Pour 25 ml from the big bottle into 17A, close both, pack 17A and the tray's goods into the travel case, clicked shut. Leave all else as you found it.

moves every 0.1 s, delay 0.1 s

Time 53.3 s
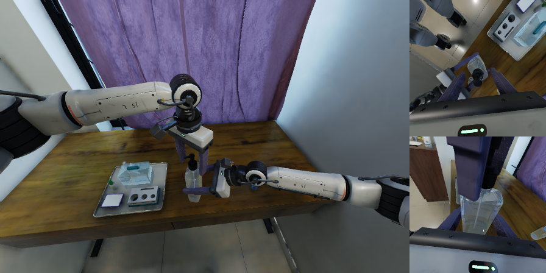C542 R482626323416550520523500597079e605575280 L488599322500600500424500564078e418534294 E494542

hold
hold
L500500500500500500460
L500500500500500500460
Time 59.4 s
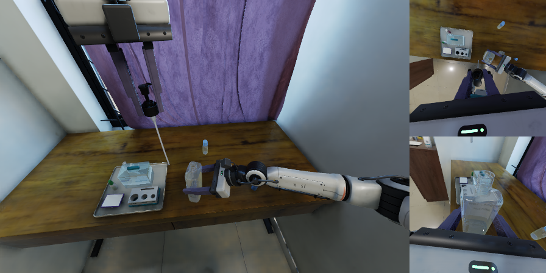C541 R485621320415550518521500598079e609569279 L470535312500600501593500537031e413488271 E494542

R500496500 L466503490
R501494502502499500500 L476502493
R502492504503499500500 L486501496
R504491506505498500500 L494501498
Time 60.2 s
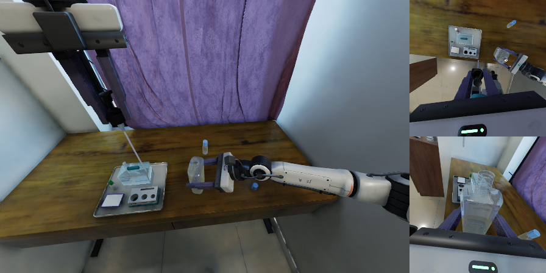C542 R485621328416549523518484597079e607572280 L452542312500600500594500535031e395497269 E494542

R514493518517495497500
R515495519519495496500
R515497521520495495500
R515498521521495494500
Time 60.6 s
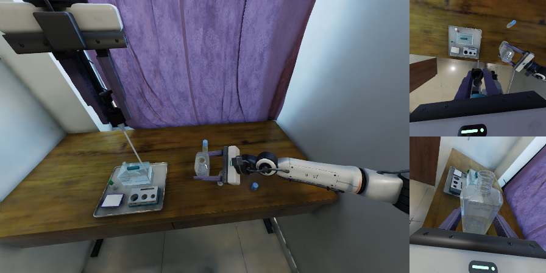C541 R494613333416546529507457590079e614563279 L455537308500600500593500537031e399492264 E494542

R516498521521495494500
R516498522520495494500
R516498521520495493500
R516499521521496492500
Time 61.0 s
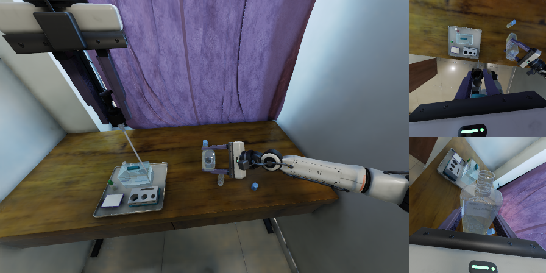C542 R499618347418543539495429570079e612568278 L452542312500600500594500535031e395497269 E494542

R516501521520496492500
R516501521520496492500
R515502520520496492500
R515504520519496491500
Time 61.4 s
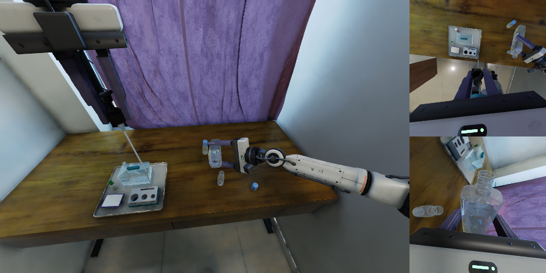C541 R508613353420540545481412544079e616566274 L456537308500600500593500537031e399492264 E494542

R514505519518497491500
R513506517517497491500
R512508514515497492500
R509508511512498493500
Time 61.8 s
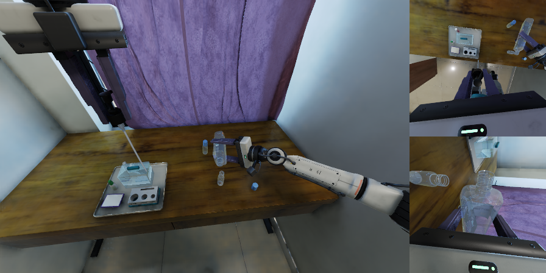C541 R514615360422538550469408522079e615570272 L455537308500600500593500537031e399492264 E494542

R507508509510499494500
R504507507507499496500
R502507504505499497500
R502506502503499498500
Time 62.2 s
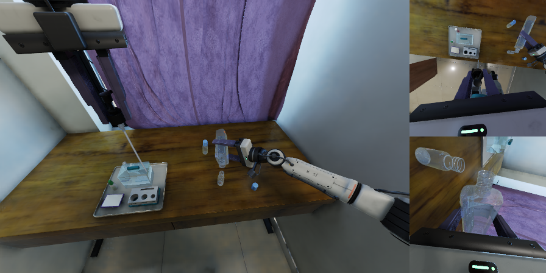C542 R514624366425537555462408510079e609581271 L452542312500600500594500535031e395497269 E494542

R500503501
R500502500501500499500
R500501500
hold
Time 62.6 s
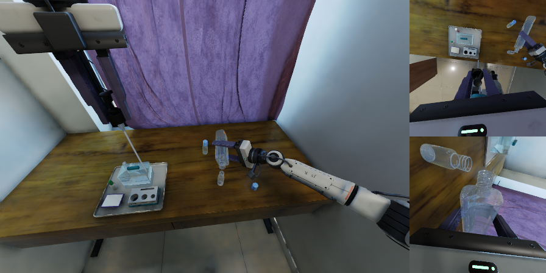C542 R514626367425537555460409508079e608583271 L452542312500600500594500535031e395497269 E494542

hold
hold
hold
hold
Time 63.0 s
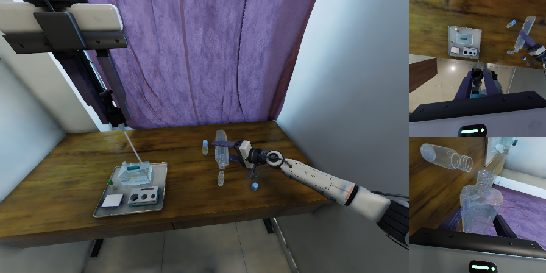C542 R514626367425537555460409508079e608583271 L452542312500600500594500535031e395497269 E494542

hold
hold
hold
hold
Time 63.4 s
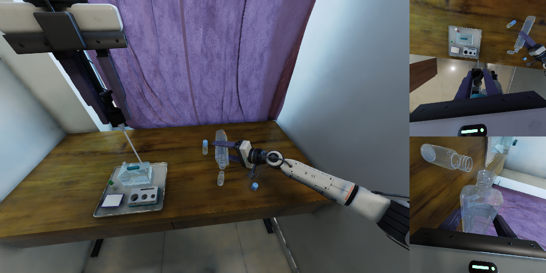C542 R514626367425537555460409508079e608583271 L452542312500600500594500535031e395497269 E494542

hold
hold
hold
hold
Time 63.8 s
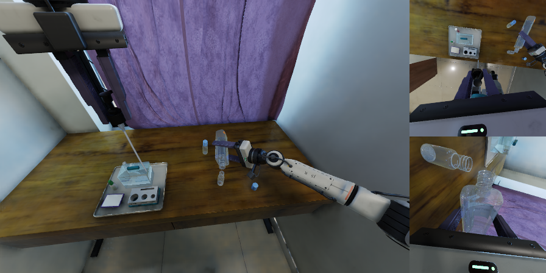C542 R514626367425537555460409508079e608583271 L452542312500600500594500535031e395497269 E494542

hold
R500502499501499500500
R500505499501499499500
R500504499501500499500
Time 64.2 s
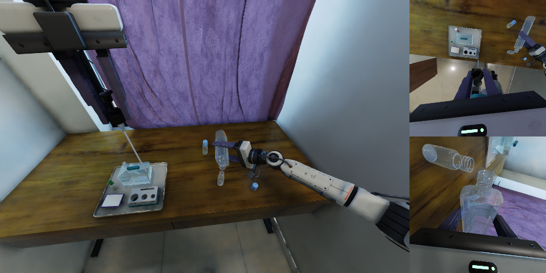C541 R516622364424537554460409506079e611578269 L456537308500600500593500537031e399492264 E494542

R499503499501500499500
R499502500502499499500
R500502500
R500501500501499499500
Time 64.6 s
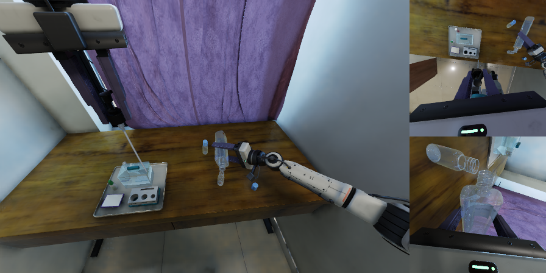C541 R516623364424537554458409504079e610579269 L455537308500600500593500537031e399492264 E494542

R499500500502499499500
hold
R500499500501500499500
R500498500502500499500
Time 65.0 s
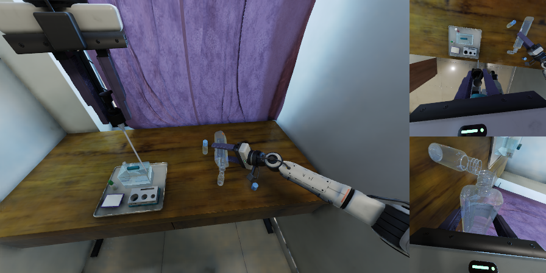C541 R516623364424537554457410502079e610580269 L455537308500600500593500537031e399492264 E494542

R499498500502499499500
R499498500502499499500
R500497500502499499500
R500498499502499498500
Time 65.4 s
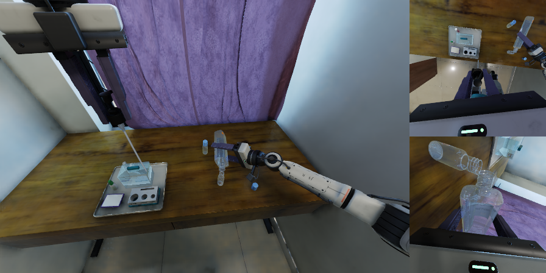C542 R513628366425537555456410500079e606585270 L452542312500600500594500535031e395497269 E494542

R499498499
R499497500501499499500
R499498500502499499500
R499498500502499499500
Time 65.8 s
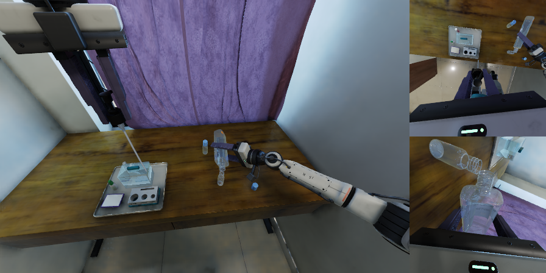C541 R515621364424537554454411496079e610579269 L455537308500600500593500537031e399492264 E494542

R498498499502499499500
R499498499502499498500
R499498499
R500498500501500499500
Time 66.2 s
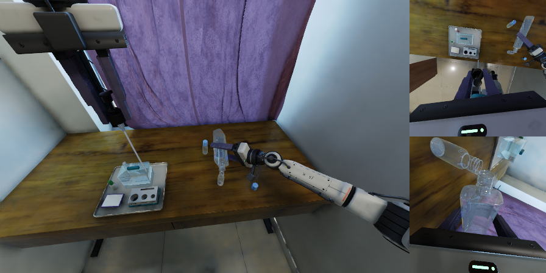C541 R515621363424537553452412493079e611578270 L456537308500600500593500537031e399492264 E494542

R500499501501500500500
hold
hold
R500499500
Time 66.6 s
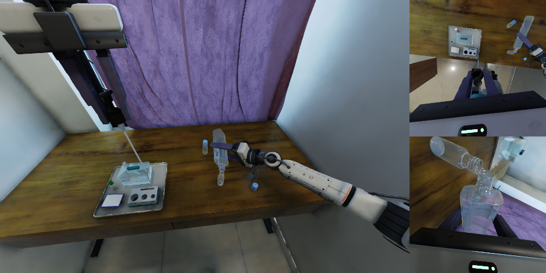C542 R512626366425537555452413493079e607584271 L452542312500600500594500535031e395497269 E494542

hold
R500499500501500499500
hold
hold
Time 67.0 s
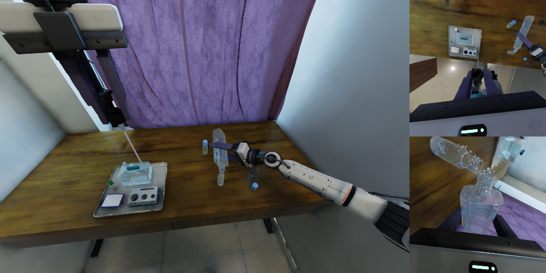C542 R512626366425537555451413493079e607584271 L452542312500600500594500535031e395497269 E494542

R500499499500499500500
hold
R500500500
R501501501499501501500
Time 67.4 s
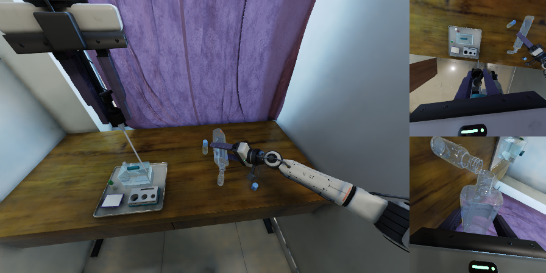C542 R512626366425537555451413492079e607584271 L452542312500600500594500535031e395497269 E494542

R502503500497502503500
R502503500496502503500
R502503500496502503500
R501502500497502502500
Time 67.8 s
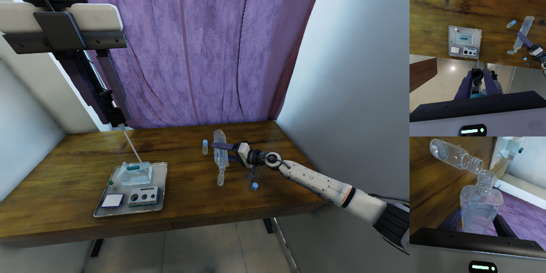C542 R513627366425537555454411498079e606585270 L452542312500600500594500535031e395497269 E494542

R501502500
hold
hold
hold
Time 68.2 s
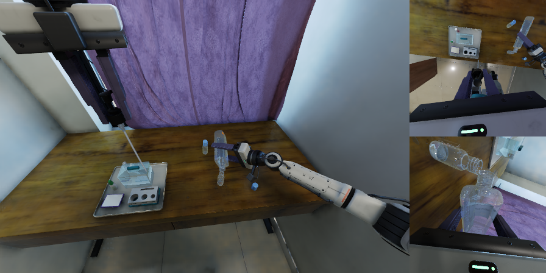C542 R513628366425537555456410500079e606585270 L452542312500600500594500535031e395497269 E494542

hold
R500499500
hold
hold
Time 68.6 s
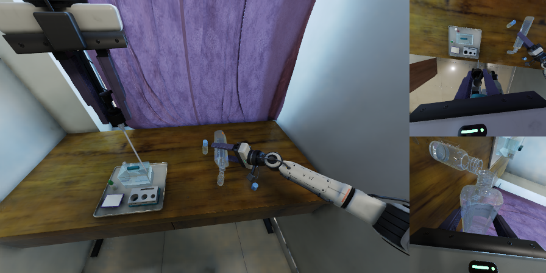C542 R513628366425537555456410500079e606585270 L452542312500600500594500535031e395497269 E494542

hold
hold
hold
hold
